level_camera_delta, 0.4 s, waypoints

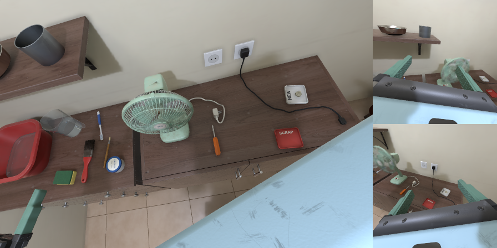R 447 356 56, -44 29 85, 81 -27 51, 110. L -406 295 4, 10 7 99, 99 10 -11, 110. Base. Camera 786, -16 91 39, 98 18 0

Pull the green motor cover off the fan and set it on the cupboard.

R500500500 L500500500 B524568523
